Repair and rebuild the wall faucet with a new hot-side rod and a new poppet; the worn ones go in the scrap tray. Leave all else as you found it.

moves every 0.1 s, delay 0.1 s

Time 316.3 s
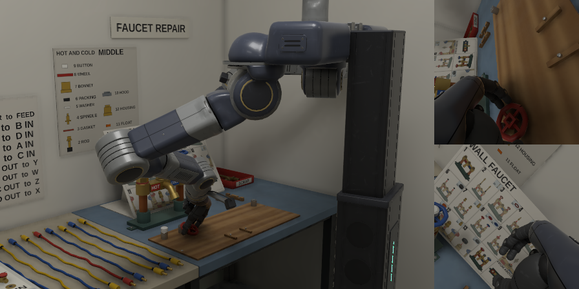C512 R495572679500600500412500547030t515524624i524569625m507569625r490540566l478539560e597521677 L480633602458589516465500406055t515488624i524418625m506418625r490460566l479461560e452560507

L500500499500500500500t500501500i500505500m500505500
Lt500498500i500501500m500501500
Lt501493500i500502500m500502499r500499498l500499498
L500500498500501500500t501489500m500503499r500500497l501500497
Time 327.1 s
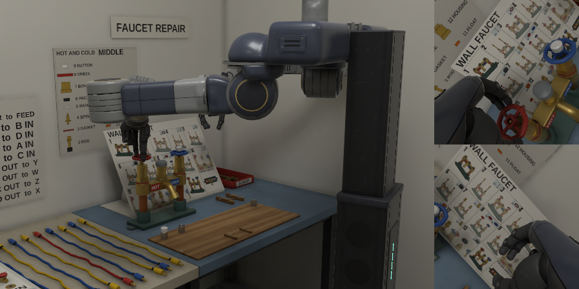C512 R495572679500600500412500547030t515524624i524569625m507569625r490540566l478539560e597520677 L443585623500600500533500406051t515486624i524420626m506420626r490457556l478458551e445532520

L501507499t502491499m499505499
hold
L500501498
hold
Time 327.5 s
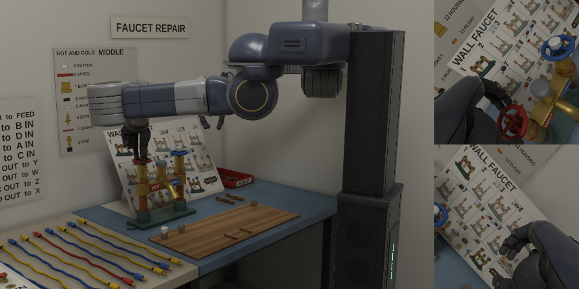C512 R495572679500600500412500547030t515524624i524569625m507569625r490540566l478539560e597520677 L443587623500600500533500405051t516486624i524420626m506420625r490457556l478458551e445534520

L500501498500499500500
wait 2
Lt500493500i500503500m500503500
L500501499500499500500t500498500i500501500m500501500
Lt500501500i500499500m500499500
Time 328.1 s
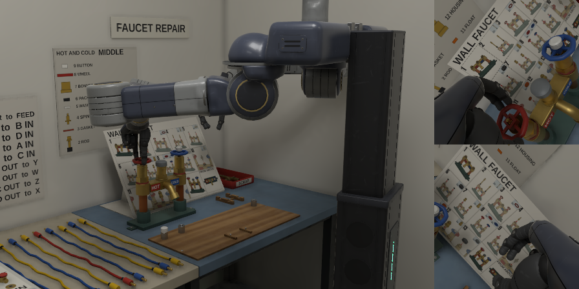C512 R495572679500600500412500547030t515524624i524569625m507569625r490540566l478539560e597520677 L443587623500600500534500406051t516486624i524420626m506420626r490457556l478458551e445534520

L500501498500501500500t500502500i500498500m500498500
L501499498t500503500i500496500m500497500
L501494498500500500500t500504500i500495500m500495500
L503485494500495500500t500504500r500502504l500502504
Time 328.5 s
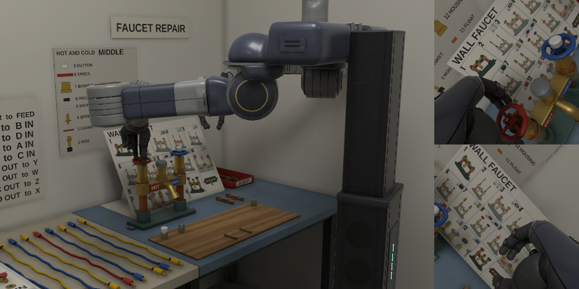C512 R495572679500600500412500547030t515524624i524569625m507569625r490540566l478539560e597520677 L443587623500600500533500406057t516489624i524417626m506418626r490457556l478458551e445534520

L507479488500491500500r500501503l500501503
L515486475500487501500r500502507l501502505
L523498464500485500500r500500504l500500503e500493478
L524513462500484500500r500500504l500500503e500500478
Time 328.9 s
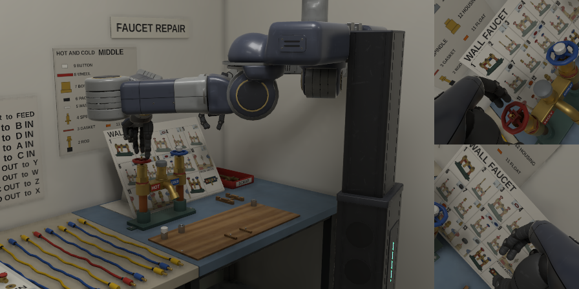C512 R495572679500600500412500547030t515524624i524569625m507569625r490540566l478539560e597519677 L448582616500600500547500412063t516492624i524414626m506414626r490459562l478460555e445529513

L520525466500484500500t499500500m501500500r500500502l500500502
L517534471499484500500r500500502
L515538476499484499500
L514543478500484499500r500501501l501500501e504528499
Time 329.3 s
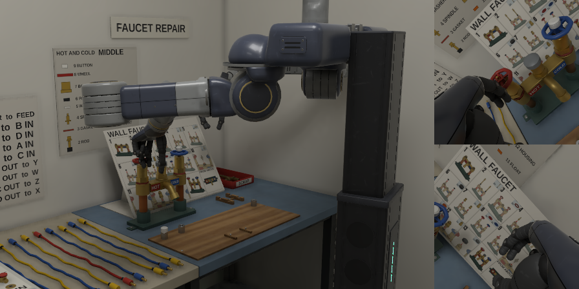C512 R495572679500600500412500547030t515524624i524569625m507569625r490540566l478539560e597520677 L456593602500600500567500426063t515493624i524414626m507414626r490459565l478460558e445537509

L514545478500485500500r500501501e506529501
L513544480500485500500e507530503
L510542484500486500500l500501501
L506538490500488500500
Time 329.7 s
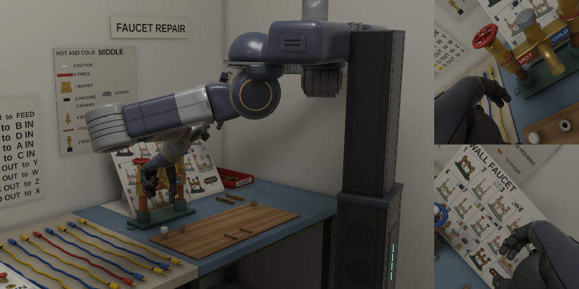C512 R495572679500600500412500547030t515524624i524569625m507569625r490540566l478539560e597520677 L462612594501600501582500443063t515493624i524414626m507414626r490460566l479460559e448550509

L503532495499490500500
L502519498499494501500
hold
L500500499500500500500
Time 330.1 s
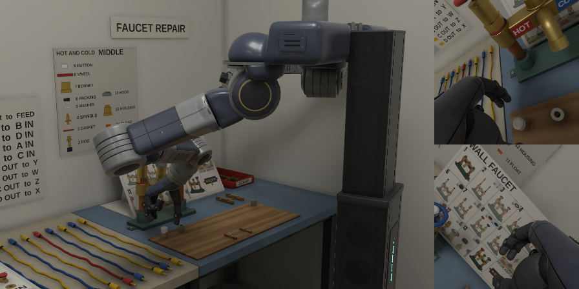C512 R495572679500600500412500547030t515524624i524569625m507569625r490540566l478539560e597520677 L463623592500600500588500453063t515492624i524414626m507414626r490460566l479461559e451557511

hold
hold
L500504499t500496500i500503500m500504500e499498502
L500508499t500488500i500511500m500512500
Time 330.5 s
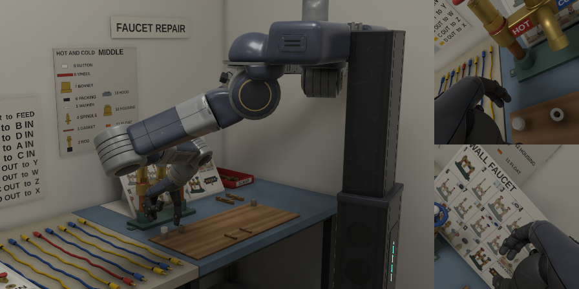C512 R495572679500600500412500547030t515524624i524569625m507569625r490540566l478539560e597520677 L463624592500600500588500453063t515492624i524414626m507414626r490460566l479461559e451557511

L501509499i500511500m500512500
L501509499t500489500i500511500m500507500
L500507499t500497500m500505500
L500505499t500497500
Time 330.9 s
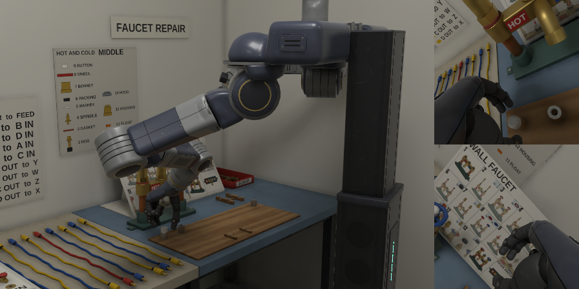C512 R495572679500600500412500547030t515524624i524569625m507569625r490540566l478539560e597520677 L463628592500600500588500453038t515480625i524427626m507426626r490460566l479461559e451559511

L500504499t500497499i500503499m500503499
L500503499t501488498i499506499m499506498r500500498l500499498
L501502499t500499500i500499500m499500500r500500501l501500500
Lm500498501r500500501l500500501
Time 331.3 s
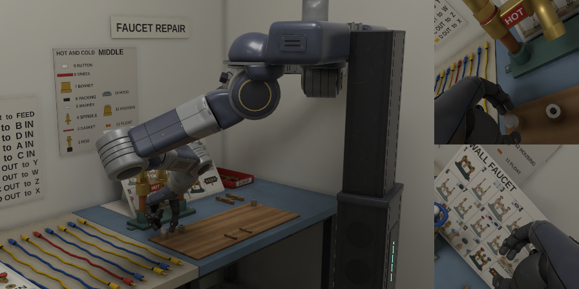C512 R495572679500600500412500547030t515524624i524569625m507569625r490540566l478539560e597520677 L462630592500600500588500453029t515475624i524432625m506431625r490460565l478461559e452559511

hold
Li500499500
Lt500496500i500504500m500505500
L500499498500499500500t500495500i500505500
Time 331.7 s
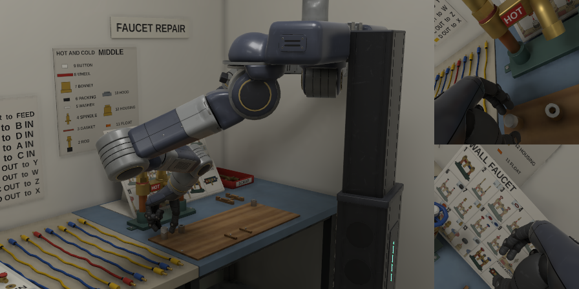C512 R495572679500600500412500547030t515524624i524569625m507569625r490540566l478539560e597520677 L463630592500600500588500453031t515476624i524430625m506430626r490460566l478461560e452560511

Lt500495500i500505500m500506500
Lt500496500i500505500m500506500
L501500499500502500500t500496500i500505500m500506500
L501500499500501500500t500496500i500505500m500506500
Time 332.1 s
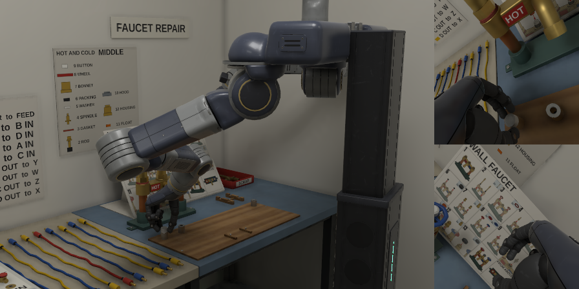C512 R495572679500600500412500547030t515524624i524569625m507569625r490540566l478539560e597520677 L463630592500600500588500453017t515470624i524437625m506438626r490460566l478461560e452559511

L500499499500499500500t500496500i500505500m500506500
Lt500501500i500506500m500501500
L500500499501501500500t500496498i500502499m500502498r500500499l501500499
L501500499501500500500t501491497i499502498m500504497r500500497l501500497
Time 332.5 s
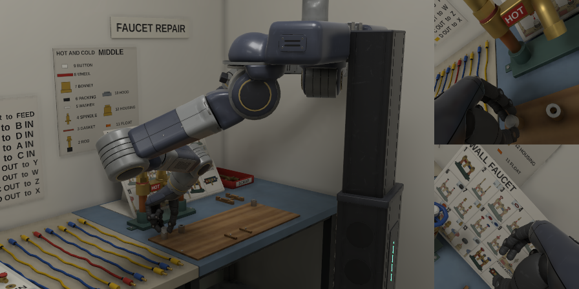C512 R495572679500600500412500547030t515524624i524569625m507569625r490540566l478539560e597520677 L462630592500600500589500454015t515471625i524441626m506441626r490460566l478461560e452560511

Lt501491498i499500499m500503498
Lt501494499m500503499r500500497l500500497
L501499500500502500500i499503499r500500497l500500498
L501499500500501500500l500499498
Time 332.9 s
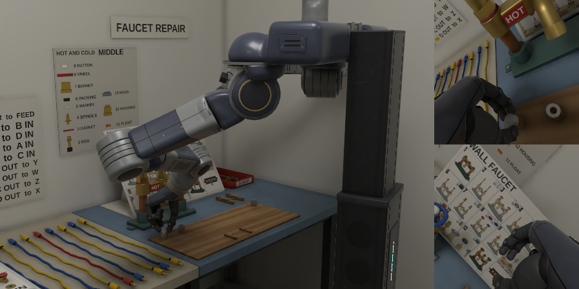C512 R495572679500600500412500547030t515524624i524569625m507569625r490540566l478539560e597520677 L463630592500600500588500453014t515468624i524439625m506440626r490460562l479461556e452560511

Lr500499498l500499498
L500496499
L500493498r500499499
L500494498r500499499e498495502
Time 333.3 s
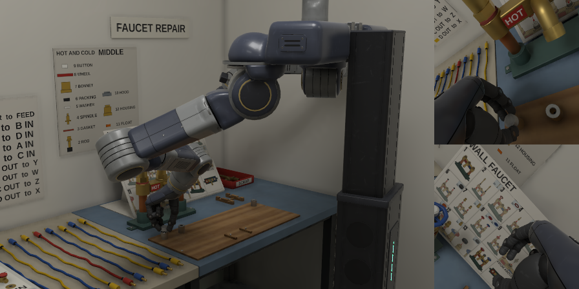C512 R495572679500600500412500547030t515524624i524569625m507569625r490540566l478539560e597520677 L462628592500600500588500453013t515468624i523439625m506441625r490459560l479460554e452559511

hold
Lt500494499m500504499r499499499l500499499
hold
L500497499t500493498r500500499
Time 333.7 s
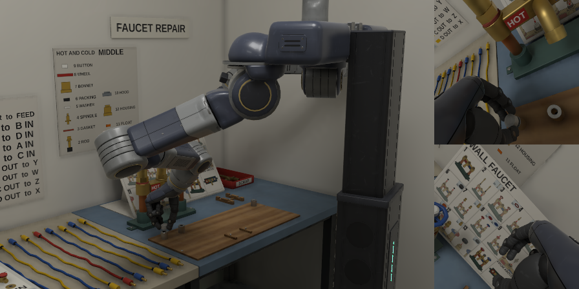C512 R495572679500600500412500547030t515524624i524569625m507569625r490540566l478539560e597520677 L463628592500600500588500453013t515469625i523439625m507441626r490458559l478459553e451558511

L499486501r500500499
L498474503
L496466507e494484506
L494461511l500500499e492479510
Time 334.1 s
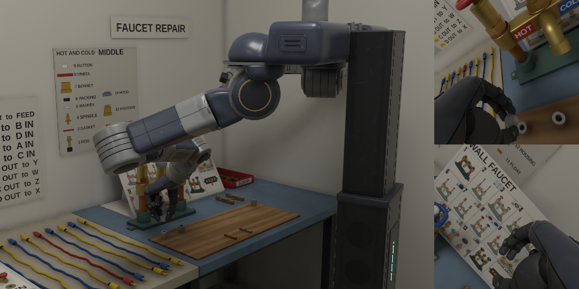C512 R495572679500600500412500547030t515524624i524569625m507569625r490540566l478539560e597520677 L461618594500600500588500453013t515468624i523439625m507441626r490458558l478459553e449554512

L492459512m499504498r500499499
L492458512
L492458513
L492459513e495477513
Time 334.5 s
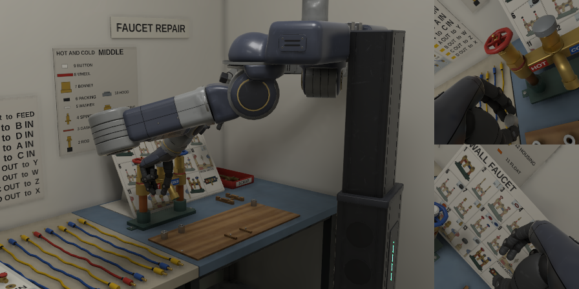C512 R495572679500600500412500547030t515524624i524569625m507569625r490540566l478539560e597520677 L458600600500600500588500453013t515468624i523439625m506441625r490457558l478459552e447546516

L492460513
L492462514
L491467515
L488472517
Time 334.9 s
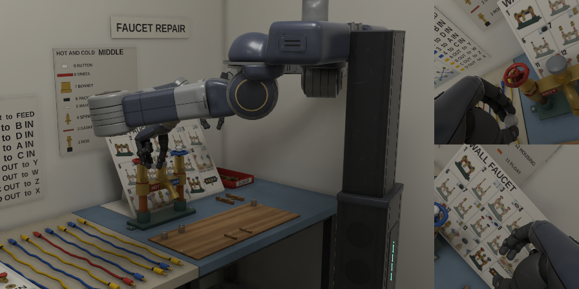C512 R495572679500600500412500547030t515524624i524569625m507569625r490540566l478539560e597520677 L454586606500600500588500453013t515468624i523439625m506441625r490457558l478459552e445539520

L486480522e501486519
L483487526
L482493529
L482497528
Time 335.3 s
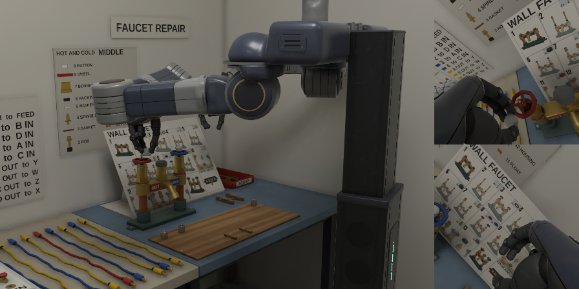C512 R495572679500600500412500547030t515524624i524569625m507569625r490540566l478539560e597520677 L447578616501600500588499453013t515468624i523439625m506441625r490457558l478459552e446534528

L489499517
hold
hold
hold
